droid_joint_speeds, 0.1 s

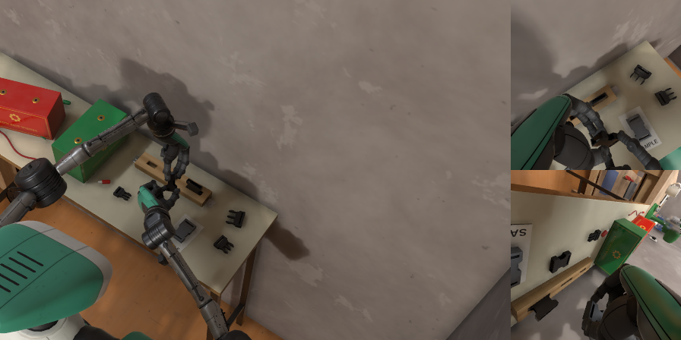R joints 58 25 -61 111 21 -54 -58, 577 60 921, 95 0 -30, -10 94 -33, 16, tips 15 22 124, 16 61 126, 7 44 64, -10 43 57, -22 41 52. L joints 88 13 -52 54 67 -101 34, 609 68 949, -57 -18 -81, -82 11 55, 25, tips 15 -26 124, 23 -67 125, 7 -65 125, -10 -40 66, -22 -39 60. Torso joints 199. Camera -225 -524 2455, 53 23 -82, 51 -86 9

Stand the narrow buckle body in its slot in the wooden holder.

[0.00, 0.00, 0.00, 0.00, 0.00, 0.00, 0.00, 0.99, 0.000, 0.000, 0.000, 0.000, 0.000, 0.000, 0.000, 0.000, 0.000, 0.000, 0.000, 0.000, 0.000, 0.000, 0.000, 0.00, 0.00, 0.00, 0.00, 0.00, 0.00, 0.00, 0.82, 0.000, -0.010, 0.000, 0.000, 0.013, 0.000, 0.000, 0.016, 0.000, 0.000, 0.000, 0.000, 0.000, 0.000, 0.000, 0.000]
